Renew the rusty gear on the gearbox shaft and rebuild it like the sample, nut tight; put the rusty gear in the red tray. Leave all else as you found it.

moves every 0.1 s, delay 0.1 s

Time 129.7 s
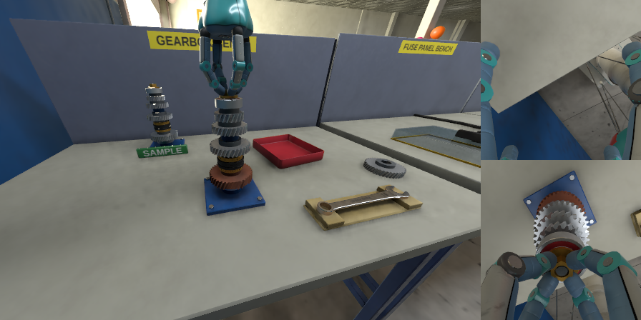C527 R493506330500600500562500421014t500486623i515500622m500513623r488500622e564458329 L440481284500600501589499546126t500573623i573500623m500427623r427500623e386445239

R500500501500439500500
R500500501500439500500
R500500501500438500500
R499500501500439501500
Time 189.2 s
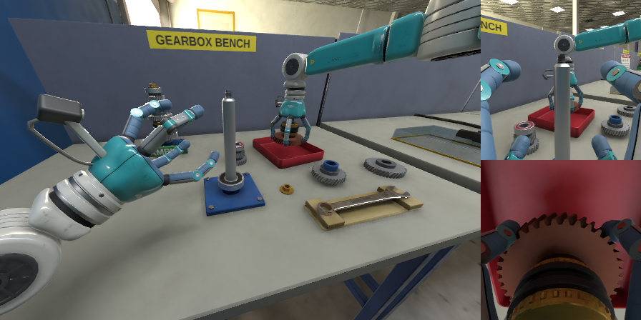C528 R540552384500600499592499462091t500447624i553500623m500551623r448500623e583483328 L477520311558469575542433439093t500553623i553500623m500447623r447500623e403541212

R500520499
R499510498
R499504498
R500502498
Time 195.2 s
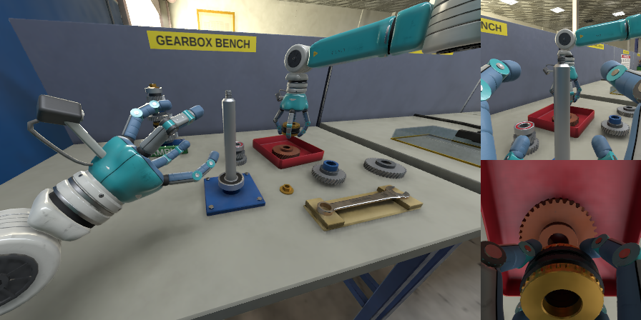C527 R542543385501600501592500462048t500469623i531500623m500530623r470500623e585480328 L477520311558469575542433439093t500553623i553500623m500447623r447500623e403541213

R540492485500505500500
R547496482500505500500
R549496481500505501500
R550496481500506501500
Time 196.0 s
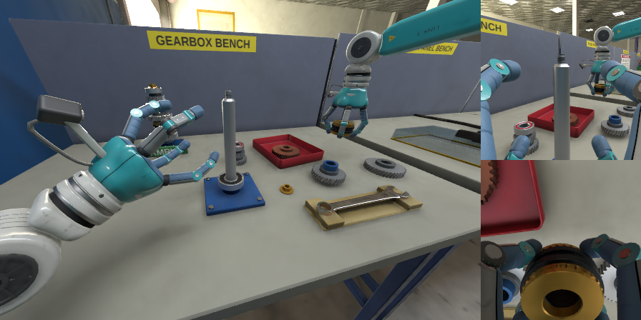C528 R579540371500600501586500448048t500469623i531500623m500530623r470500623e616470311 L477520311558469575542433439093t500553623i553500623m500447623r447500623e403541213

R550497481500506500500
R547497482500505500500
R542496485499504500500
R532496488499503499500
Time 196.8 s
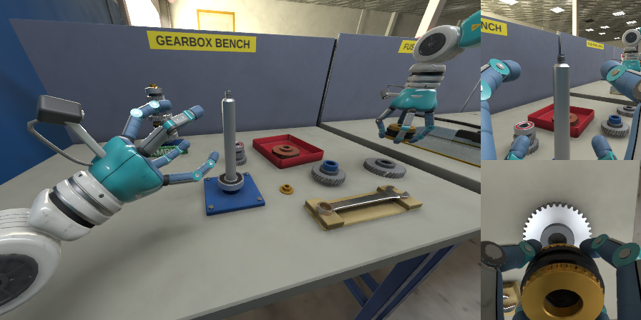C527 R610539360501600500579500438048t500469623i531500623m500530623r470500623e628460296 L477520311558469575542433439093t500553623i553500623m500447623r447500623e403541213

Ri475501489r525501490
R500498499i475501489r525501490
R499503499500500501500i475501489r525501490
R498510498i475501489r525501490
R497519496i475501489r525501490
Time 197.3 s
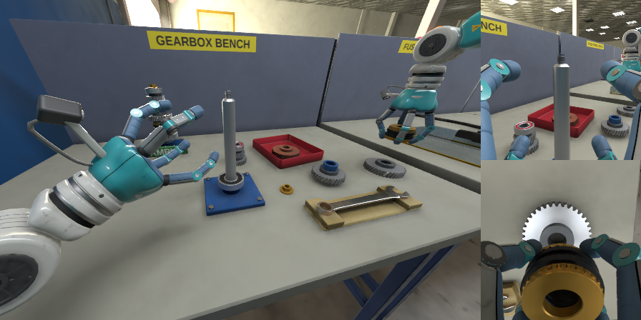C527 R610540360500600500579500438048t500469623i531500623m500530623r470500623e628460296 L477520311558469575542433439093t500553623i553500623m500447623r447500623e403541213

R497526496t500517494i475501489r525501490
R498526496i475501489r525501490
R499522498i475501489r525501490e496507507
R499514499i475502489r525502490e497505505
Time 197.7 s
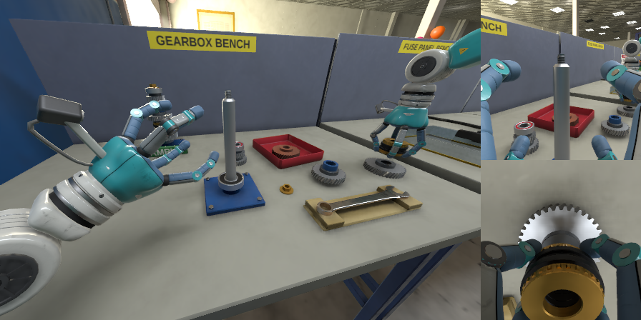C527 R609551359500600500579500438048t500469623i531500623m500530623r470500623e627465298 L477520311558469575542433439093t500553623i553500623m500447623r447500623e403541213

R499507500i475502489r525502490
R501506498i475502489r525502490
R500504499i475502489r525502490
R500501499i475502489r525502490
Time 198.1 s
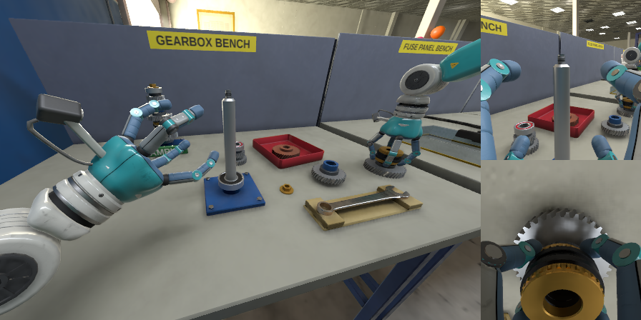C527 R609557359500600500579500438048t500469623i531500623m500530623r470500623e626467300 L477520311558469575542433439093t500553623i553500623m500447623r447500623e403541213

Ri475502489r525502490
Ri475502489r525502490
Ri475502489m500476490r525502490
R500501499t500513495i480501492m500481493r519501493
R500500499t500504499i493500498m500493498r507500498
Rt500499500i501500500m500501500r499500500
R500499499t500498500i502500500m500502500r498500500
Rt500497500i503500500m500503500r497500500
R500498499t500496500i504500500m500504500r496500500
Rt500489500i512500500m500512500r488500500
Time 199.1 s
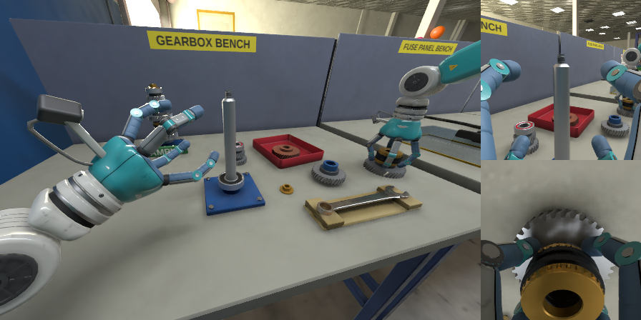C527 R608558359500600500579500438053t500466623i533500623m500533623r467500623e626467300 L477520311558469575542433439093t500553623i553500623m500447623r447500623e403541213

R501497500t500482500i519500500m500519500r481500500
Rt500476500i525500500m500525500r475500500
R500497500m500520500
hold
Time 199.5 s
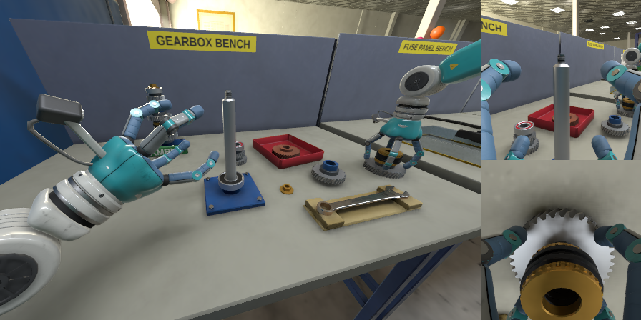C527 R609557359500600500579500438087t500449624i550500624m500549624r450500624e626467300 L477520311558469575542433439093t500553623i553500623m500447623r447500623e403541213

R500501499
R501505499r498500500
R501508499t500499500
R500509499
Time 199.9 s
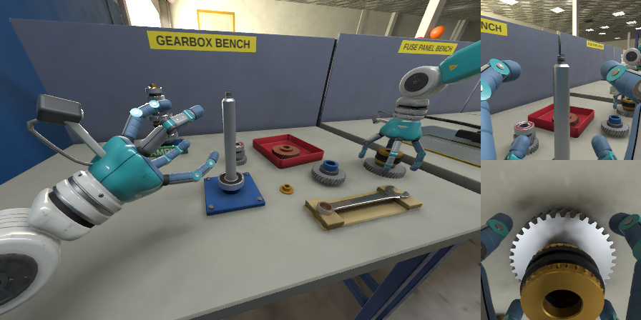C527 R609558359500600500579500438109t500439623i561500623m500561623r439500623e626468300 L477520311558469575542433439093t500553623i553500623m500447623r447500623e403541213

R500508500
R500506500
R500503499
hold
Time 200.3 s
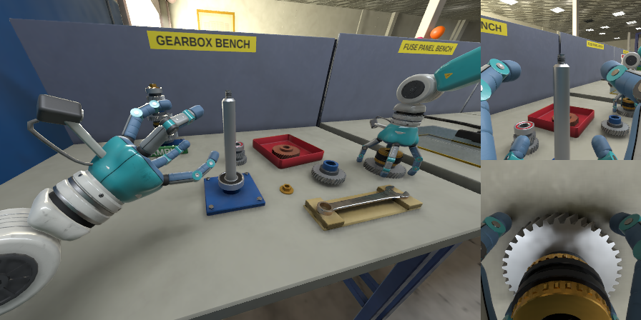C527 R609562359500600500579500438110t500438623i561500623m500561623r438500623e626470301 L477520311558469575542433439093t500553623i553500623m500447623r447500623e403541213

hold
hold
Rt500509500i492500500m500492500r508500500
Rt500513500i488500500m500489500r511500500
Rm500489500r511500500
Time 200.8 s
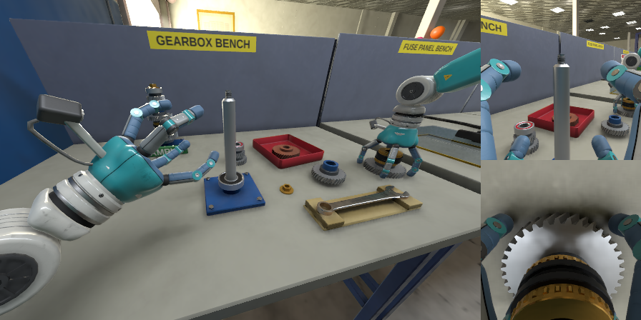C527 R609563359500600500579500438098t500445623i556500623m500556623r444500623e626470301 L477520311558469575542433439093t500553623i553500623m500447623r447500623e403541213

Rt500507500i501500500m500501500r504500500
Rt500501500i490500500m500490500r509500500
Rt500516500i468500497m500468497r530500497
Rt500530496i449500487m500449487r547500487
Rt500535494i446500483m500447483r552500483
Rt500534493
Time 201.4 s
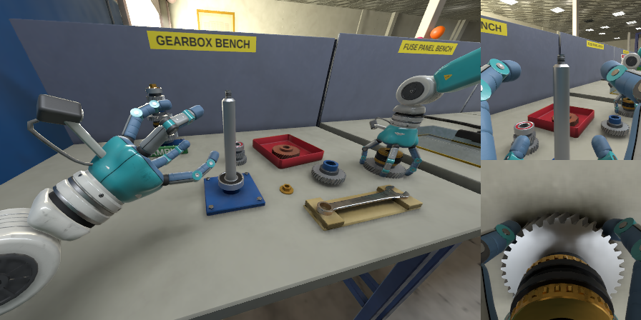C527 R609563359500600500579500438092t500448624i554500623m500553623r449500623e626470301 L477520311558469575542433439093t500553623i553500623m500447623r447500623e403541213

hold
Rr550500483
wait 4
R501499500
hold
hold
R501491500m501447482 L506499507
R501480500 L512499514
R500463501501500500500i446500482m501447482 L514498515
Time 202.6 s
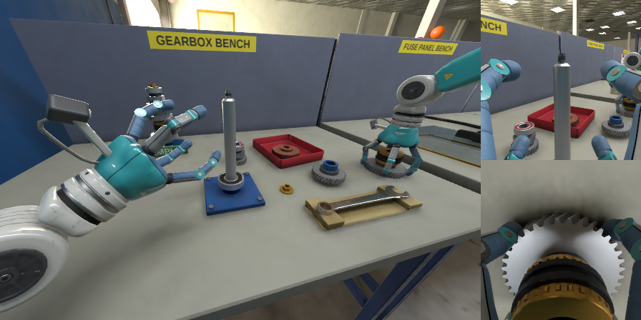C528 R609562358500600499579500438092t500448624i554500623m500553623r449500624e626470301 L479520313558469575542433439093t500553623i553500623m500447623r447500623e404541214

R498449501m501447482 L511499511
R493443498m501447482 L506498506
R487450496m502447482
R474460494m502447482
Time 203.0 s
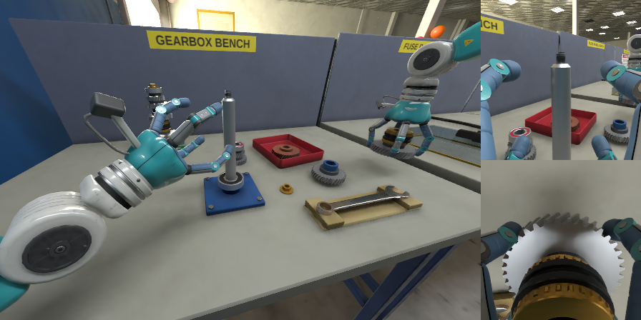C528 R607544358500600500579500438092t500448624i554500623m500553623r449500623e627462297 L483520318558469575542433439093t500553623i553500623m500447623r447500623e408540220

R463467491m502447482 L499499498
R455469489m502447482
R452470487m502447482
R450471487m502447482
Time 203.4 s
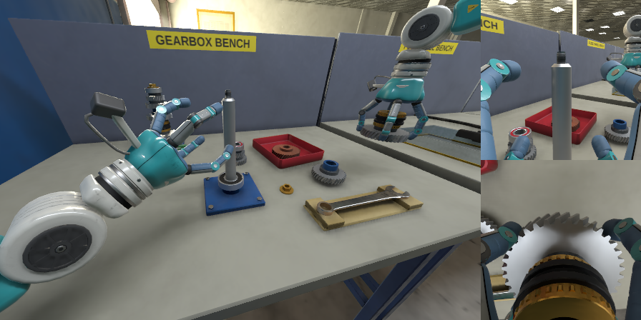C528 R588532354500600500579500438092t500448624i554500623m500553623r449500623e627458296 L483520318558469575542433439093t500553623i553500623m500447623r447500623e409540220

R451470487m502447482
R450470487m502447482
R451470487m502447482e485503519
R451470487m502447482e483504521
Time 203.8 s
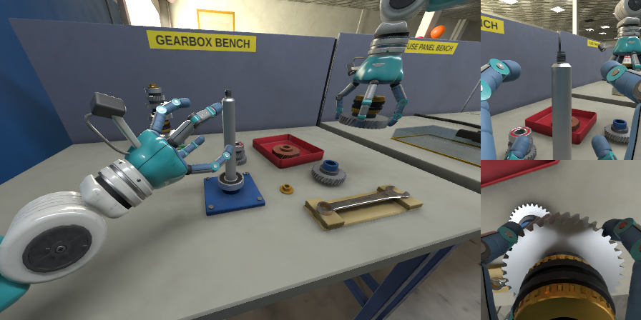C528 R570523349500600500579500438092t500448624i554500623m500553623r449500623e624459300 L483520318558469575542433439093t500553623i553500623m500447623r447500623e409540220

R450470486m502447482e480505523
R450470486500499501500m502447482e475503525
R451471487m503447482e471502526 Le501502499
R450470486m503447482e467501526
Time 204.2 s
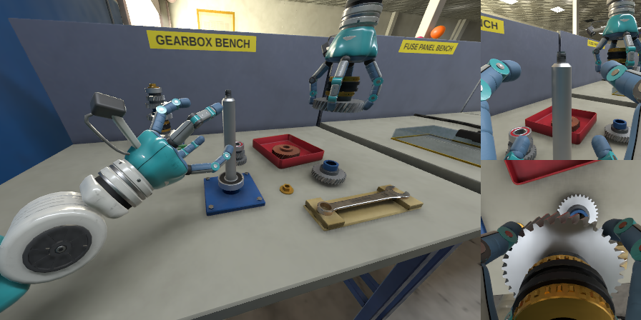C528 R547512344500600501579501439092t500448624i554500623m500553623r449500623e612461313 L483520318558469575542433439093t500553623i553500623m500447623r447500623e409540219

R450471486500500500500m503447482e462499526
R450471486m503447482e460497524
R451473486m503447482e456497522
R449476486m503447482e455495519
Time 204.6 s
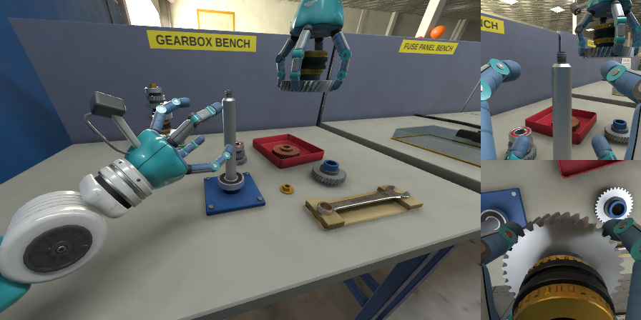C528 R525502338500600500579500438092t500448624i554500623m500553623r449500623e595461323 L483520318558469575542433439093t500553623i553500623m500447623r447500623e409541219

R448480486m503447482e452494516
R447484485m503447482e450495513
R450488485m503447482e451495509
R459493488m503447482e461497505
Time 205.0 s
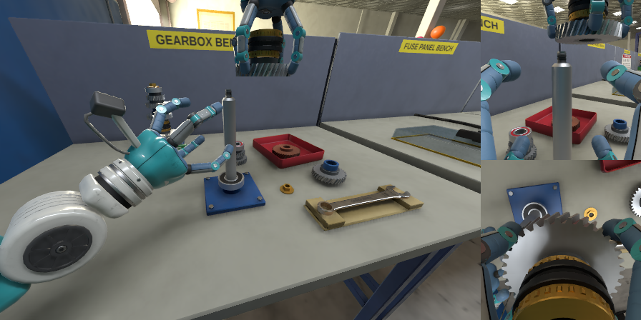C528 R506498333500600500579500438092t500448624i554500623m500553623r449500623e579460328 L483520318558469575542433439093t500553623i553500623m500447623r447500623e409541219

R468499490m503447482e469501503
R480508494m504447482e481506502
R489514496m504447482e490509502
R496514497m504447482e497508501 Le500500500
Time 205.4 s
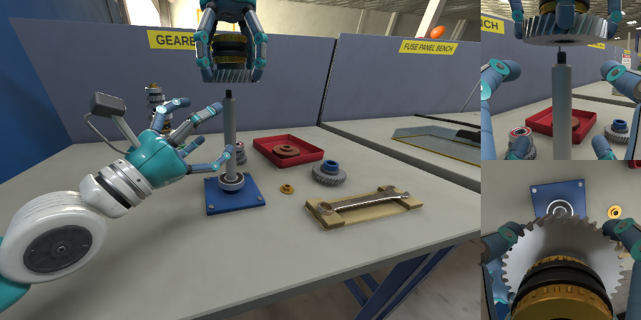C528 R493502330500600500579500438092t500448624i554500623m500553623r449500623e565461330 L483520318558469575542433439093t500553623i553500623m500447623r447500623e409541219

R500509498m504447482e500506501
R501506498m504447482e502505500 Le500502500
R501504498m504447482e502502500
R501508498m504447482e501504500
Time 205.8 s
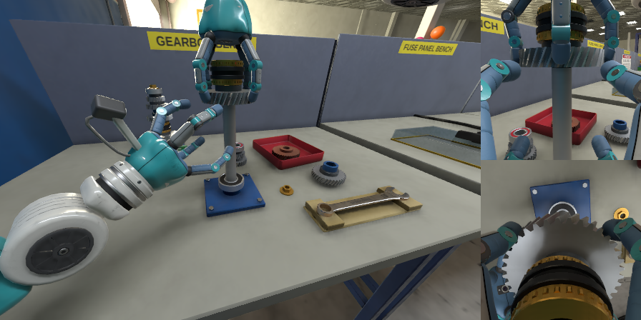C528 R493509330499600501579501438092t500448624i554500623m500553623r449500623e564465330 L483520318558469575542433439093t500553623i553500623m500447623r447500623e409540219

R501509499m504447482e501506501 L501497499e501499501
R501512498m504447482e501508501 L506498504e505496506
R501511498m504447482e500507501 L511498511e510495513
R501513498i445501482m504447482e500508500 L515499517e514496518
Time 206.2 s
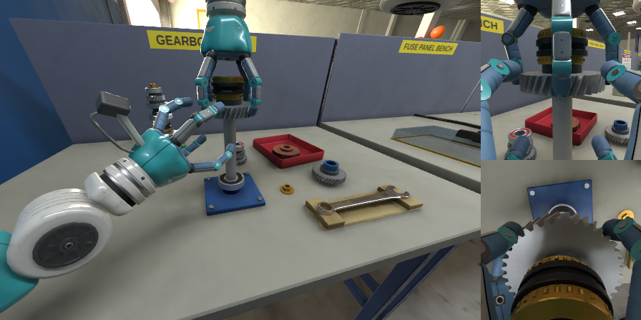C528 R493515330499600501579501439092t500448624i554500623m500553623r449500623e565468330 L484520320558469575542433439093t500553623i553500623m500447623r447500623e410541220

R501511499m504447482e500507500 L516497518e515495519
R501509498m504447482e500506500 L513495512e511496514
R501506498m504447482e500504500 L506493505e506498507
R501501498m504447482e500501500 L502494501e502499502
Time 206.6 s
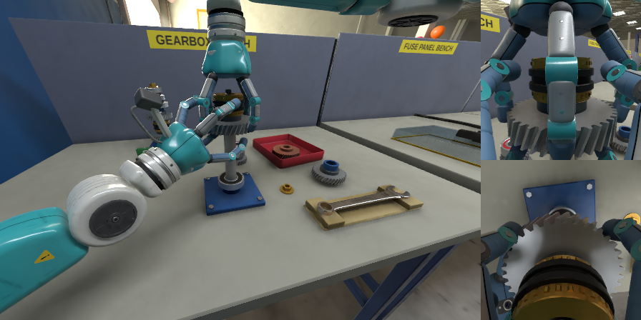C528 R493522330499600501579501439092t500448624i554500623m500553623r449500623e565472330 L489519327558469575542433439093t500553623i553500623m500447623r447500623e415539228

Rm504447482e500499500 Le501500500
Rm504447482
Rm504447482
Rm504447482r549501483
Rm504447482
Rm504447482
Rm505447482 L501498497
Rm505447482
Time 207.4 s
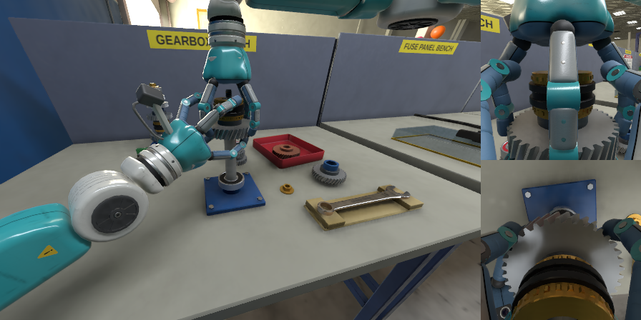C528 R493523330499600500579501439091t500448624i554500623m500553623r449500623e565472330 L490519327558469575542433439093t500553623i553500623m500447623r447500623e416539228

Rm505447482
Rm505447482r549501484
Rm505447482
R501497499t500517499i469500497m503471497r527500497
Rt500501500i500500501m500500501r501500500
R501495498t500498500i501500500m500501500r499500500
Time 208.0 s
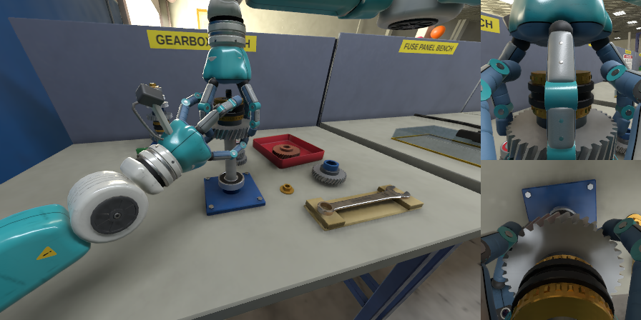C528 R493523330499600501579501439092t500448624i554500623m500554623r449500624e565473330 L490519327558469575542433439093t500553623i553500623m500446623r447500623e416539228

Rt500498500i502500500m500502500r498500500
R501491498t500497500i503500500m500503500r497500500 Lm500502501
R501486498t500493500i505500500m500505500r494500500 Lm500505501r505500501
R501475498i503500500m500503500r494500500 L501494499m500507501r507500501
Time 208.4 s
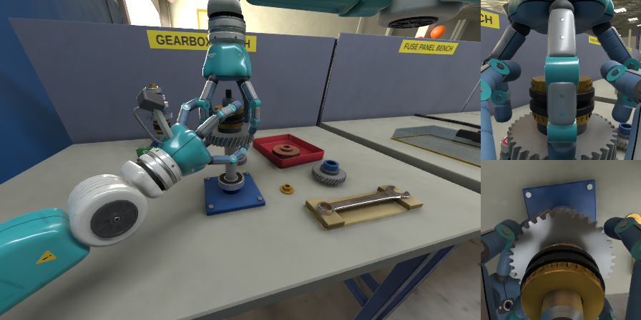C528 R493521330499600501579501439098t500445624i558500624m500557624r446500624e565471330 L489520327559470575543432440098t500553623i553500623m500441622r441500622e416539227

R501462498t500496499m500502499 L501502498m500509501r508500501
R502456498 L501512498501500500500m500510501r509500501
R504457499 L501519499499500501500m500511501r510500501
R509466501 L502519500497500502500m500512501r510500501
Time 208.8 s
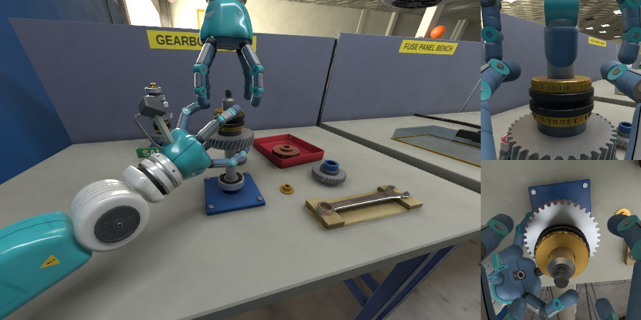C528 R493508330499600501579501438106t500440623i560500624m500559623r441500624e565465330 L489523327559470575543433440098t500553623i553500623m500441622r442500623e416539228

R517477503t500501500r499500499 L502514500495500504500m500512501r511500501
R528487505 L503510501493500506500m500513501r512500501
R540496507 L503508501492500506500m500514501r513500501
R548505509 L503508501492501506500m500514501
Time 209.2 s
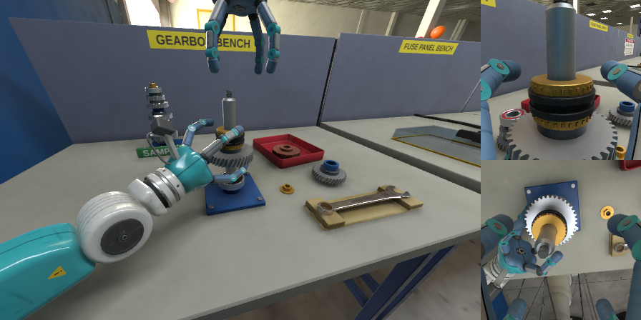C528 R500498332499600501579501438106t500440623i560500624m500559623r440500623e571460329 L490532328560480577547431445097t500553623i553500623m500443623r443500623e416539227

R550512510 L503508501492501507500m500515501r514500501
R549520510 L503509501492500507500m500516501r514500500
R545528509e542508485 L503510500493500506500m500516501r515500500
R541534508e537507484 L503512500494500505500m500516501r515500500
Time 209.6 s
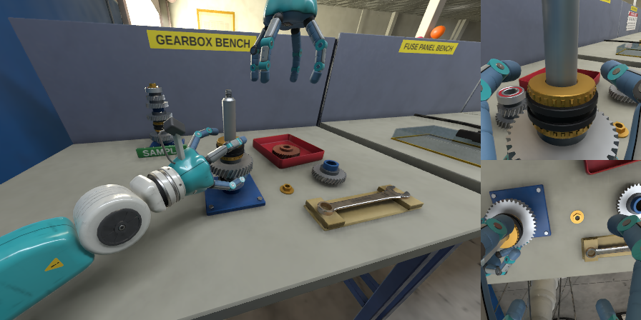C528 R523505337499600501579501438105t500441623i560500624m500560623r440500623e595463323 L491539329562498579555429455096t500553623i553500623m500444623r444500623e418540226

R537538507 L502511500496500503500m500516500
R535540507 L501510500498500502500m500515500r514500500
R535540507 L501506499499500501500
R535540507 L500504499
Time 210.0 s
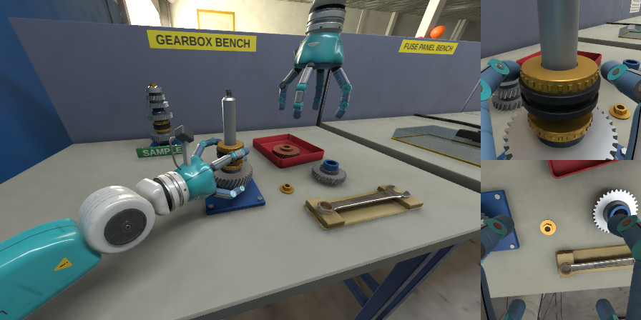C528 R537519341500600500579501439105t500441623i560500624m500560623r440500623e605466318 L492544329562504579558429459093t500553623i553500623m500447623r446500623e419540227

R535540507 L500503498
R534538507 L496503494
R531535506 L491502487m500511499r509500500
R526529505 L485502480r508500500
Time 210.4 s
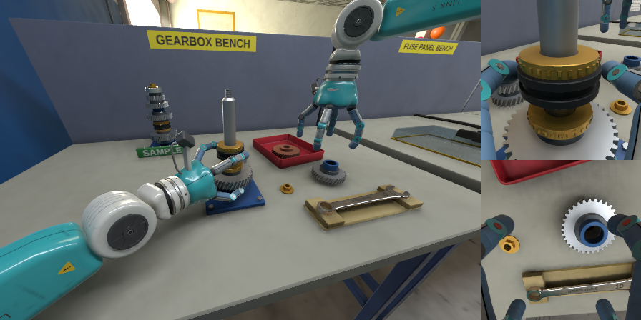C528 R553539345500600500579500439105t500441623i560500624m500560623r440500623e616470311 L491546328562504579557429459090t500553623i553500623m500450624r451500623e417541225

R518520502 L480501474m500509499r506500500
R510511501 L480499475m500505499r502500500
R504503500 L484499480m500502500r500500501
R501499500 L490501487m500496500r494500500
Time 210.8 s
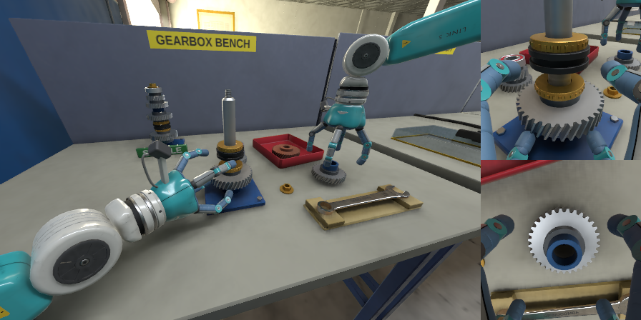C527 R559547346500600500579500439105t500441623i560500624m500560623r440500623e618471310 L484546320562504579558429459083t500553623i553500623m500456623r456500623e411543217

L496500494m500491501r492500500
Lm500491500r493500499
Lm500493500
hold
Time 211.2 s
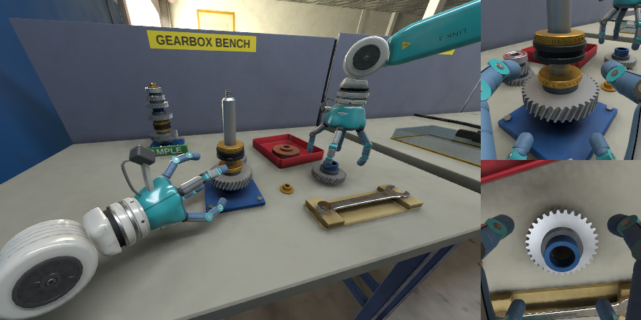C527 R560547347500600500579500439105t500441623i560500624m500560623r440500623e618471310 L482546317562505579558429459089t500553623i553500623m500451624r449500624e409543214

hold
Lr499500500
L500499501
hold
hold
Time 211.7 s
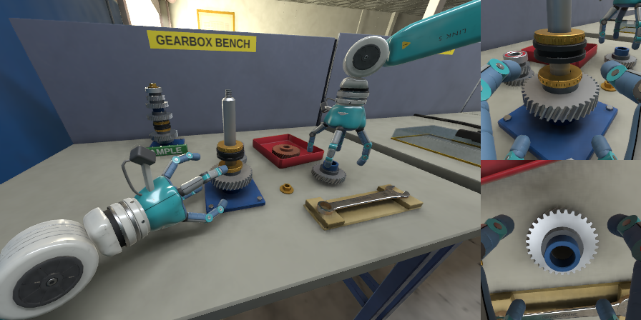C527 R560547347500600500579500439105t500441623i560500624m500560623r440500623e618471310 L482547317562505579558429459092t500553623i553500623m500447623r447500623e409543214

hold
R500507500t500501501m500498501r503500501 L500493499501500499500t500497500i496500500m500504500r504500500
R500515501t500509501i488500501m500486501r514500501 L500487498503500498500t500493500i489500500m500510500r510500500
R501523501t500502500i498500499m500497500r503500500 L499479498505500496500t500497500i496500500m500504500r504500500
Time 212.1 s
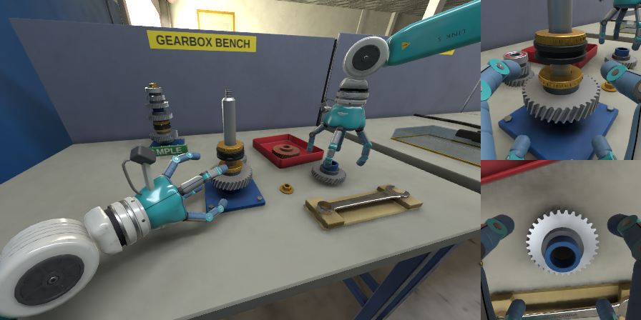C527 R560548347500600500579501439105t500441623i560500624m500559623r440500623e617472310 L482546317562504579557429459092t500553623i553500623m500447623r447500623e409543215

R501525501t500507500i490500500m500489500r511500500 L498474497507500494500t500501500i502500500m500498500r498500500
R500521499t500497499i503500499m500505499r495500499 L498474497510500492500
R501514499t500498500 L498478496512500491500
R501507499r494500500 L497480496512500491500
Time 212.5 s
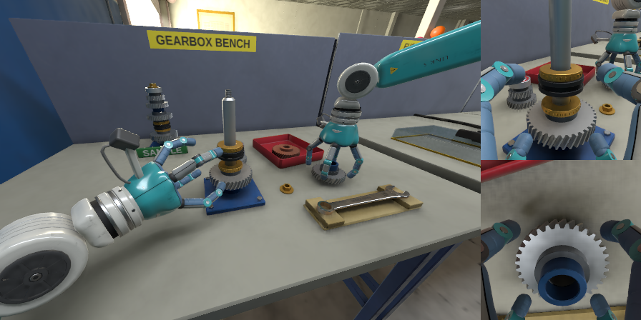C527 R560558347500600500579500439090t500447623i552500624m500551624r449500623e616477311 L481536316562491578552429451087t500550623i550500623m500450623r450500623e407542214

Rm500503500r497500500 L498480497511500491500t500501500
L499477498508500494500
L500474498504500496500
L500476499502500498500
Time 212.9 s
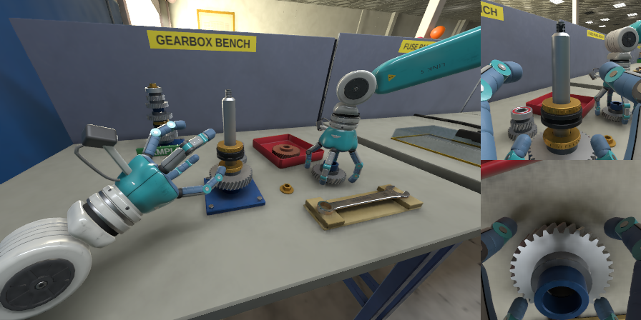C527 R560560347500600500579501439100t500443623i556500623m500557623r443500623e616478311 L480527315559472575544432441090t500552623i551500623m500449623r449500623e405540216

L500483499501500499500
L500490500
hold
hold
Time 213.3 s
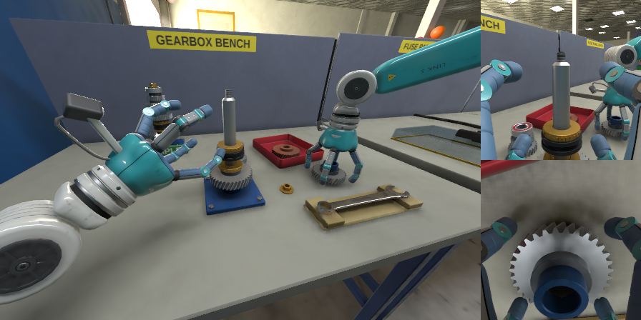C527 R560560347500600500579500439100t500443623i556500623m500557623r443500623e616478311 L480520314559469575542432440090t500552623i551500623m500449623r449500623e405540216

hold
Rt500510500i492500500m500492500r508500500
Rt500514500i488500500m500488500r512500500
Ri488500500m500488500r512500500
Ri495500500m500495500r505500500
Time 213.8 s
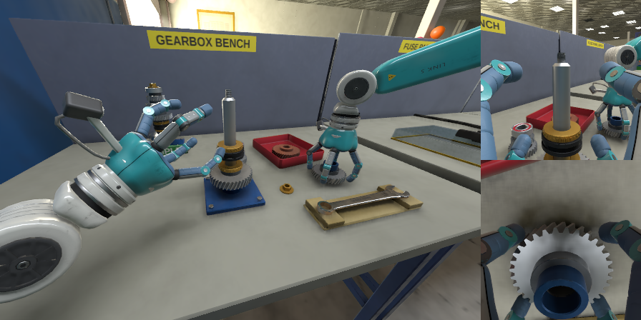C527 R560560347500600500579501439083t500453624i549500623m500549623r451500623e616478311 L480520314559469575542432439090t500552623i551500623m500449623r449500623e405540216

Rt500493500i499500500m500499500r501500500
Rt500503500i485500499m500485499r515500499
Rt500514498i471500494m500471494r529500494
Rt500524496i462500489m500462489r538500489
Rt500521496
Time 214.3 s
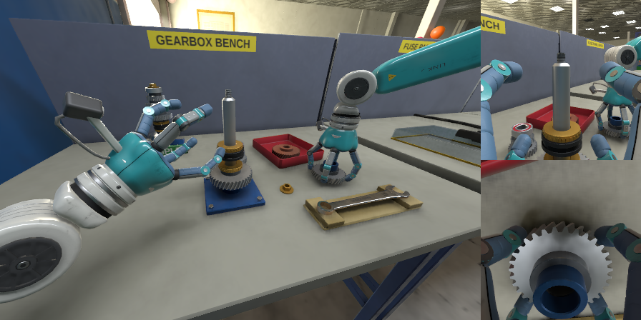C527 R560560347500600500579500439078t500454623i546500623m500545623r454500623e616478311 L480520314559469575542432439090t500552623i551500623m500449623r449500623e405540216

Ri463500489
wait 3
R499498500
hold
hold
R499498500
hold
hold
R500489500 L503499503
R500479500 L507498507501500500500
R499463500e504480498 L508498508
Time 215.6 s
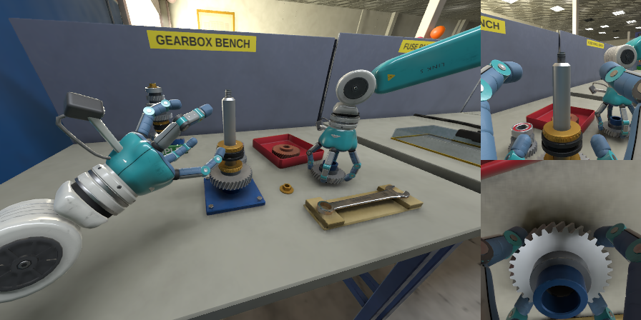C527 R560560347500600500579500439078t500454623i546500623m500545623r454500623e616478311 L480520315559469575542432440090t500552623i551500623m500449623r449500623e406540217

R497450499e503476496 L507498506e510502505
R490446497e500479499 L504499503e508504501
R482449494e495485503 Le504503500
R471451493e488488509
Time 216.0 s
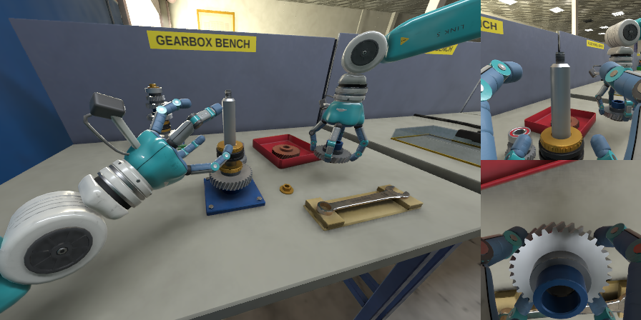C527 R558543347500600500579500439078t500454623i546500623m500545623r454500623e617470310 L483520318559469575542433439090t500552623i551500623m500449623r449500623e409541220

R464454491
R462457489
R462457489
R462456490
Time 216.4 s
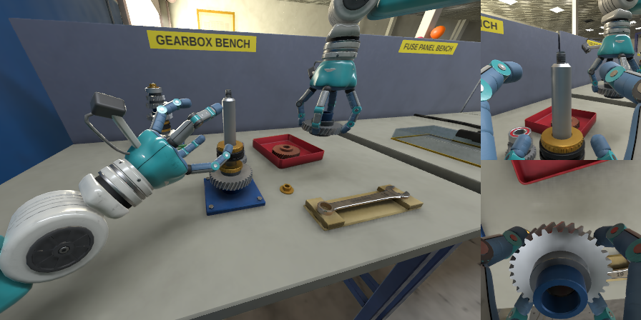C528 R542522343500600500579500439078t500454623i546500623m500545623r454500623e608466317 L483520318559469575542433439090t500552623i551500623m500449623r449500623e409541219

R461456490
R459459489
R457462488
R454468488500500499500
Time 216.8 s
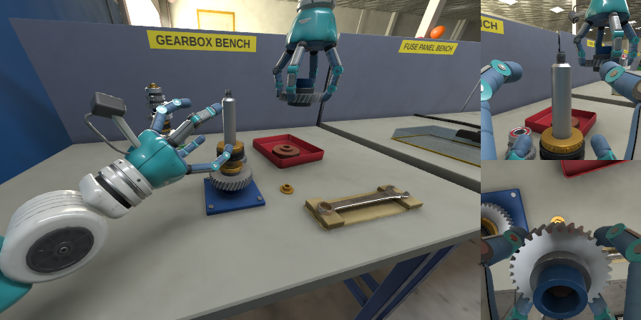C528 R527508339500600500579501439078t500454623i546500623m500545623r454500623e597463323 L483520318559469575542433439090t500552623i551500623m500449623r449500623e409541219

R451475487
R450483486i463501489r537501489
R452490487i463501489r537501489
R461497489i463501489r537501489
